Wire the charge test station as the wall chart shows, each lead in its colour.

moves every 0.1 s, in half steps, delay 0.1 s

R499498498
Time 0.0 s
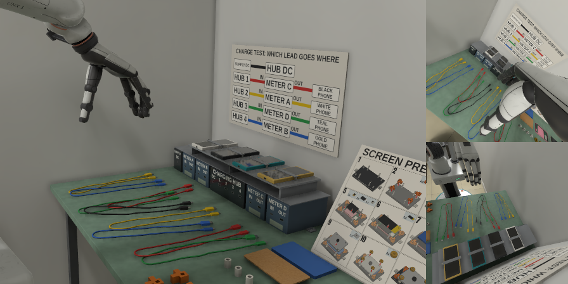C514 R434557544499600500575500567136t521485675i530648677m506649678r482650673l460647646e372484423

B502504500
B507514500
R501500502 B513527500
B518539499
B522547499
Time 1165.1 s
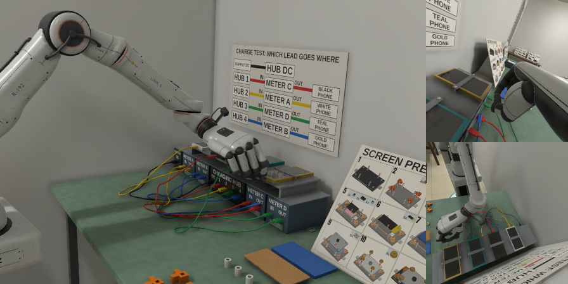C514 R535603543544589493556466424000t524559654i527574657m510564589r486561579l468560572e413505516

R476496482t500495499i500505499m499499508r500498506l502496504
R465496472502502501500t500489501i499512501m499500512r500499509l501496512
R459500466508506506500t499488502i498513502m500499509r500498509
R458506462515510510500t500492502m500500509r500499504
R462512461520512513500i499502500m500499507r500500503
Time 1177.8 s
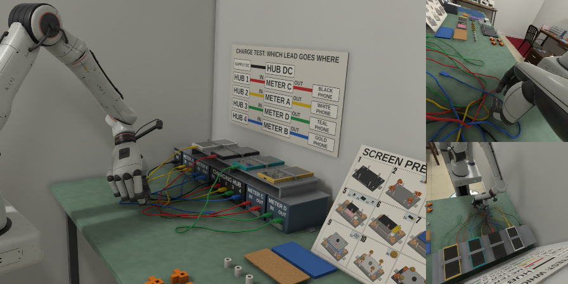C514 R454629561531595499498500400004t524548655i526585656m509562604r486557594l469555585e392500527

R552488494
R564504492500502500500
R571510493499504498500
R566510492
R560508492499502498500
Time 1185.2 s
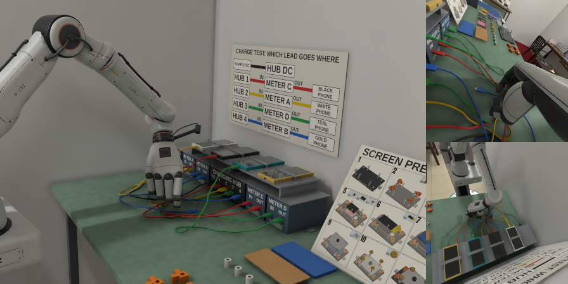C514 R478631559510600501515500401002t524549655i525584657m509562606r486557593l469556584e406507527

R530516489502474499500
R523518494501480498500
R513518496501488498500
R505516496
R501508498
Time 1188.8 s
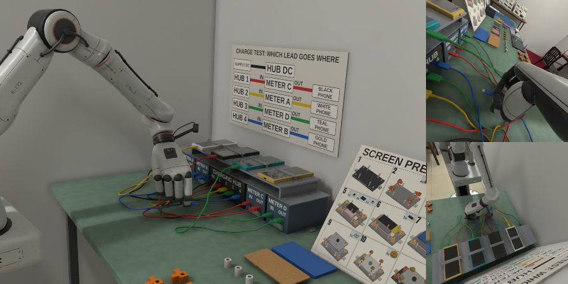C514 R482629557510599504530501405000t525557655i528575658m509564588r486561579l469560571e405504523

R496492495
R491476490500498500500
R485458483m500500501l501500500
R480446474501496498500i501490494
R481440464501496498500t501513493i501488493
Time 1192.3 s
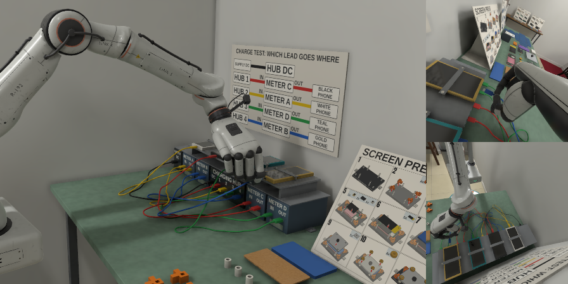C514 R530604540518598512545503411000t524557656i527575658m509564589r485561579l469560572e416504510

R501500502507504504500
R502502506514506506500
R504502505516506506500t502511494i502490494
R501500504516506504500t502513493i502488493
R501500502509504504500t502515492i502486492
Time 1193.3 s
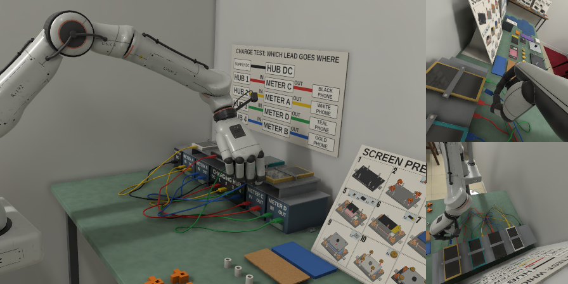C514 R531605543514596523540516410000t525557655i527575657m509564589r486562579l469560572e418505509

Rt501510495
hold
hold
R500498500
R501498502
R503498503
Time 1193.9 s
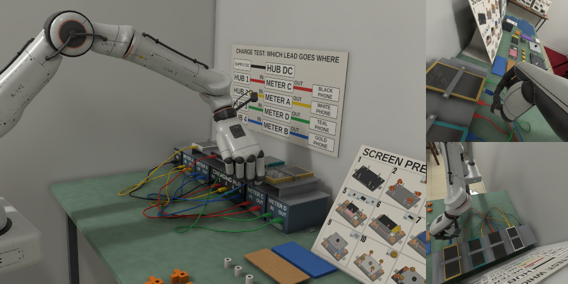C514 R531605543514596523540516410000t525557655i527575657m509564589r486562579l469560572e418505509

hold
hold
Rt501512494i501489494
Rt502515492i502486492
R498496499t502517491i503485491
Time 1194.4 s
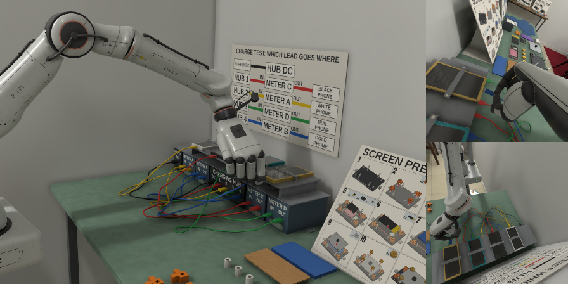C514 R531605543514596523540516410000t524557656i527575657m509564589r486562579l469560572e418506509

R497498497504500501500t502515492i503486492
R499498496515498508500
R500498494523496514500t502510495i502490495m500500499
R500496492525496516500t502512494i502489494
R500496494523496514500t502514492i503487492m499500500
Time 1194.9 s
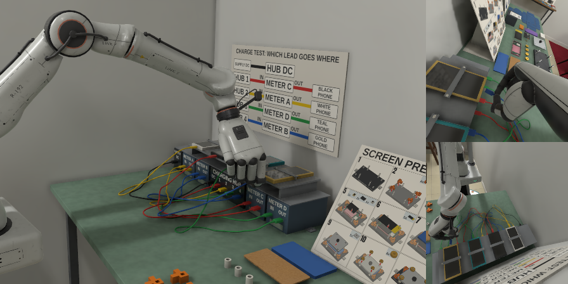C514 R531605543508594532540526412000t524557656i526575657m509564588r486562579l469560572e419505507

Rt502516491i503485491m500500501
Rt502516491
hold
hold
R498498501490500493500t501511494i501490494m500500499r500500499
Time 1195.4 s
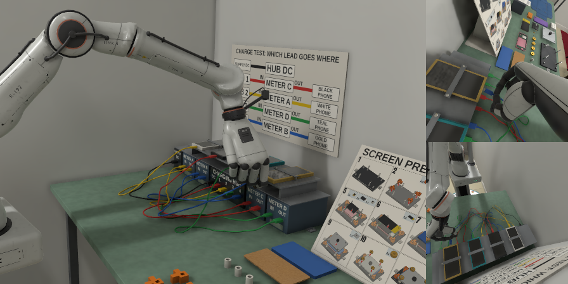C514 R531604543502591541539537416000t525557656i528574657m509564589r486562579l469560572e420505504

R497498503478500488500t500510494i500491494
R495498505475500484500t501511494i501490494
R495500504472500483500t501513493i501488493m500500501r499500500
R495498504472500483500t502515492i503486492
R497498503475500484500t502517491i503485491
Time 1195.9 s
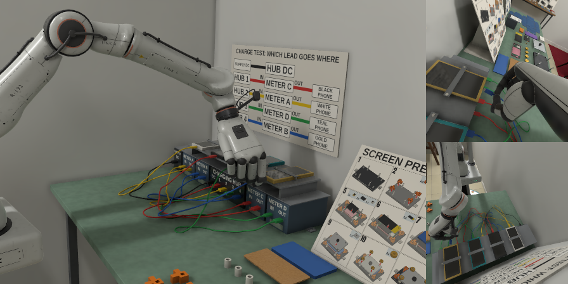C514 R531605543513597522543515411000t524557656i526575657m509564588r485562579l469560572e417505510

R498500501485500490500t503518489i504483489
Rt503520488i504481488
Rt502518489i503483489
Rt502514492i503487492m500500499
Rt501510495i502491495r500501499
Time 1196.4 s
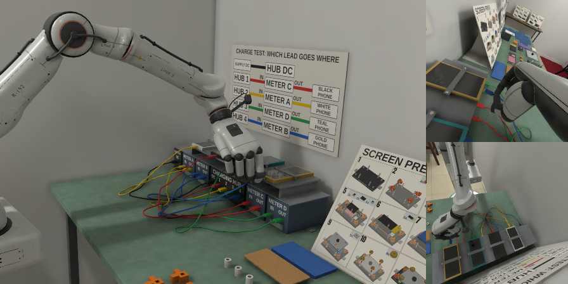C514 R531605543519597513543504410000t524558656i526574657m509564589r485561579l469560572e417506512

R498498501503502495500
R498496501504504493500t500511494i500489494
R498496501503502495500t501510494i501490494r500499500
R500498500m500500501
hold
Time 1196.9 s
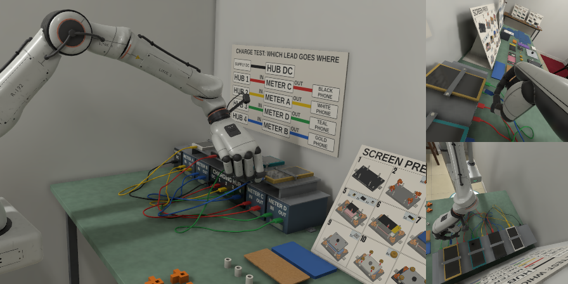C514 R531605543522596515542504409000t524557656i527575658m509564588r486561579l469560572e416505511

hold
R497498497t502512493i503489493
Rt502514492i503487492
R497498497t501510494i501491494r500501500
Rt500511494i499490494
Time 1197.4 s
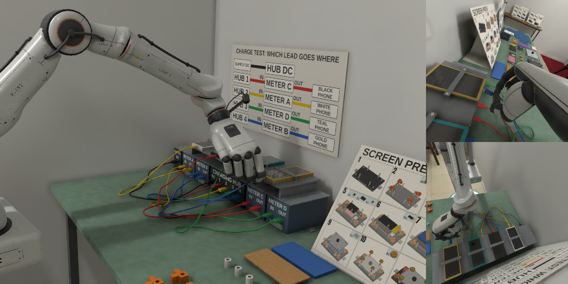C514 R531605543522596515542504409000t526557656i530574657m509564589r486561579l469560572e416504511

Rt499513493i498488493
Rt501510495i501491495
R498498499
hold
hold
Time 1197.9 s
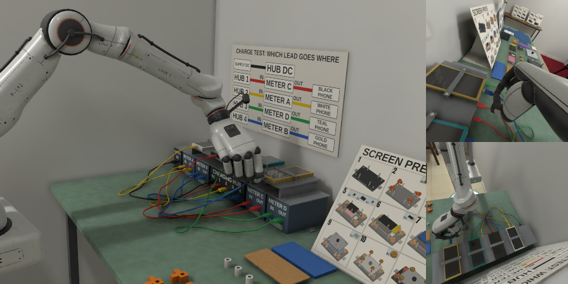C514 R531605543522596515542504409000t525557656i527575657m509564589r486562579l469560572e416504511

hold
R498498499502500499500
R498498499505504495500
R496498499506508490500
hold
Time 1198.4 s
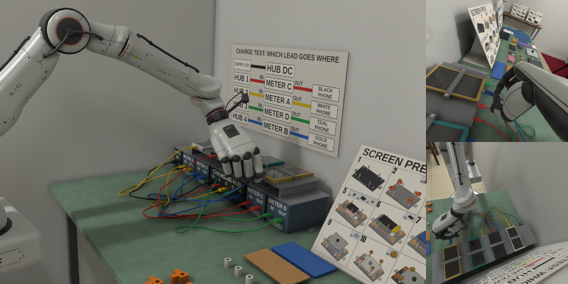C514 R531605543526595517539505408000t525557656i528575657m509564589r486562579l469560572e414503511

hold
R499500498
hold
hold
hold
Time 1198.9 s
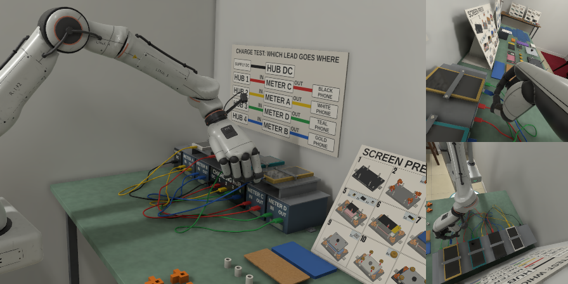C514 R531605543527595517539505408000t525557656i528575657m509564589r486562579l469560572e414503511

R499500498
R501502496
R501502496
hold
hold
hold
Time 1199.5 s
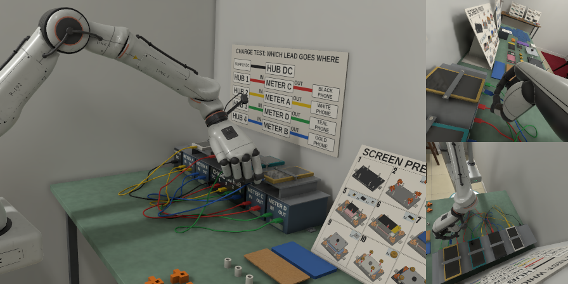C514 R531605542527595517539505408000t525557656i528575657m509564589r486562579l469560572e415504511

hold
hold
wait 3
R498496501
R500496500
R502496501
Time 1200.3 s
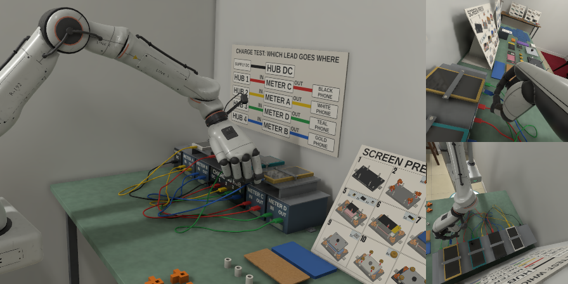C514 R531605542527595517539505408000t525557656i528575657m509564589r486562579l469560572e415504511

R502498501
R502498501
Rt501511494i501490494
Rt501513493i501488493
Rt502515492i502486492
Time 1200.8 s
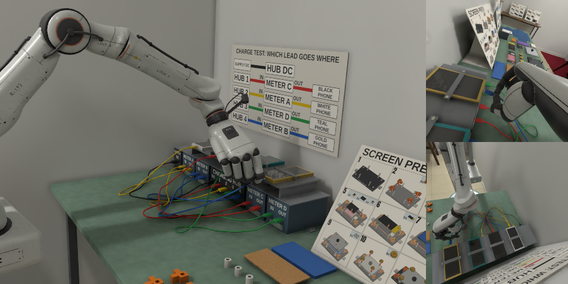C514 R531605543527595516539505408000t525557656i528574657m509564589r486562579l469560572e415504511

Rt502517490i503485490
Rt503518489i504483489
R502498499502496499500t503520488i504482488
R503496497505490503500
R505496495508488506500
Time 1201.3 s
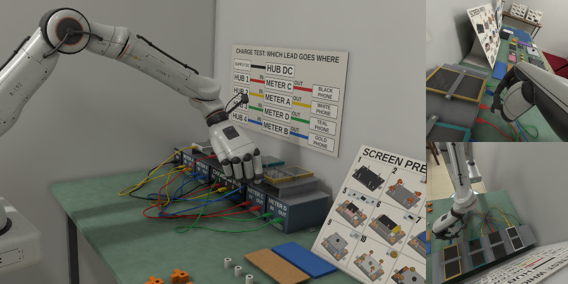C514 R532605543526595518541506409000t524557656i526574657m509564589r486562579l469560572e415504511

R507496494508486506500
R507496494507484504500
R507494494507484504500
R505494496507488504500
hold
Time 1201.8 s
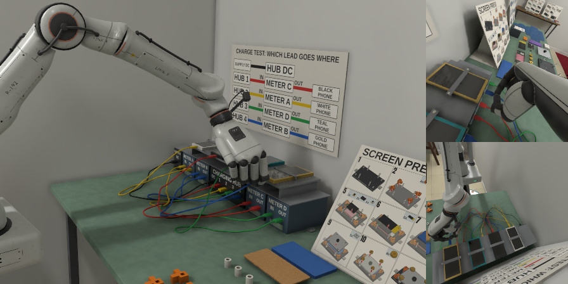C514 R533605542518594528552515416000t524557656i527574657m509564589r486562579l469560572e414501505

hold
hold
R502498499509500504500
R502500499519498509500
R503500497524496510500
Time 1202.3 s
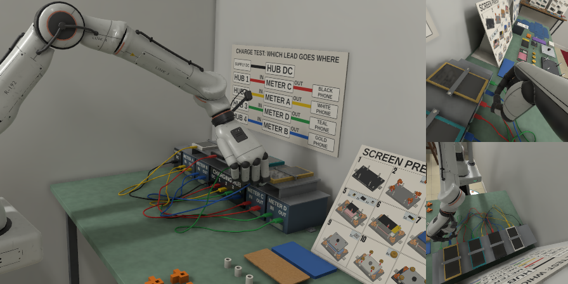C514 R533605542516593533552520417000t524557656i527574657m509564589r486562579l469560572e414501505

R504498499523496508500
R504496499516498506500
hold
R501496502
hold
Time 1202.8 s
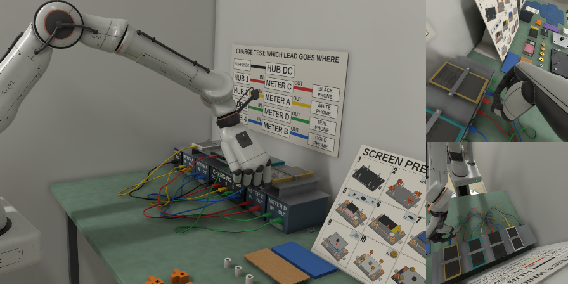C514 R533605542510588546552534422000t524557656i527574657m509564589r486562579l469560572e415500501

hold
R501496504
R501496504498500499500
R502494506489498491500
R500494506479496483500
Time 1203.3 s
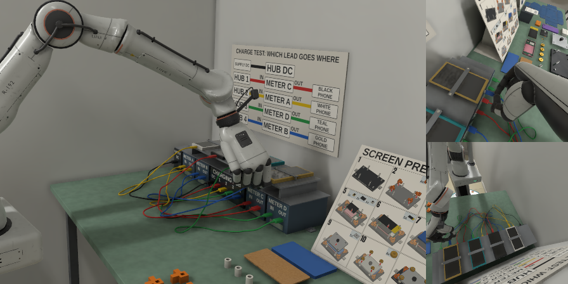C514 R533605542511589544553532421000t524557656i527574657m509564589r486562579l469560572e415500501

R498494509473496478500
R498496509473496478500
R500496508473498478500
R500496508475498478500
R500498508484498486500
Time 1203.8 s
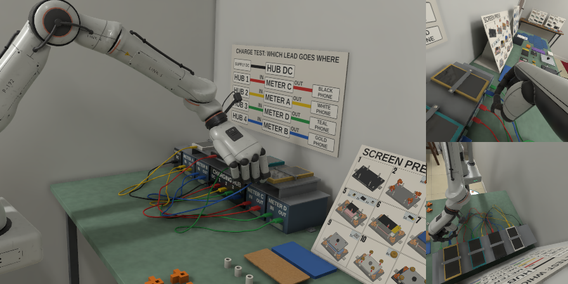C514 R533604542527594523559503419000t524558656i527574657m509564589r486562579l469560572e411499505

R502498506
hold
hold
R502498506490498493500
R502498506479498485500
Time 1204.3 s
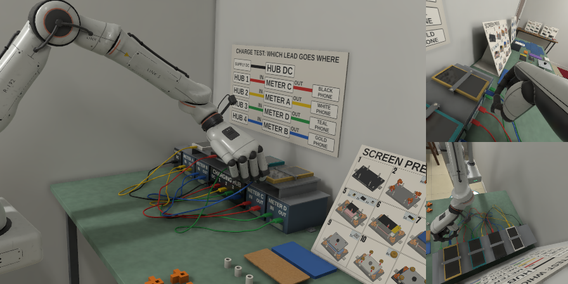C514 R533604542532593517559495419000t524558655i527574657m509564589r486562579l469560572e411500507

R500500508474500482500
R500502508474500482500
R500500508474498480500
R502500508476498482500
R502500506487498489500
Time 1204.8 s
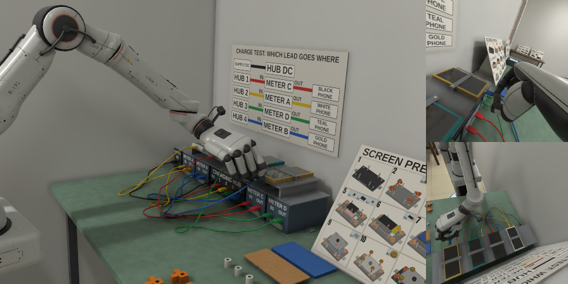C514 R533604541546589496557467425000t524558655i527574657m509564589r486562579l469560572e411502513

R504502505495500495500
hold
hold
hold
R503498503492498494500
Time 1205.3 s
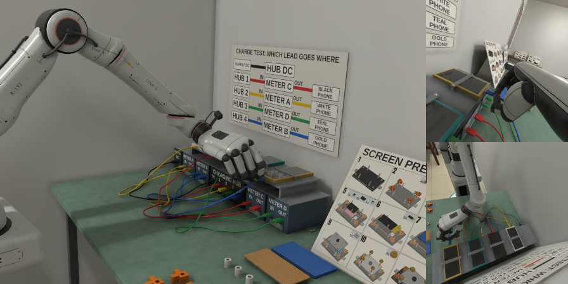C514 R533604542549587493556462426000t524558655i526574657m509564589r486562579l469560572e412504516

R501500504482498488500
R500502506480500487500
R502502508479500485500
R502500506481500483500
R502502506481500485500
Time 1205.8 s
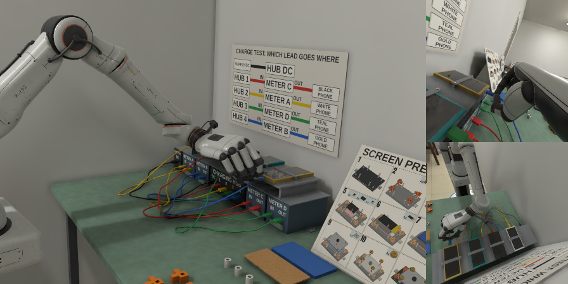C514 R534604541559578479550444434000t524558655i527574657m509564589r486562579l469560572e414509521

R502500506487500491500
hold
R504498501
R504500501
hold
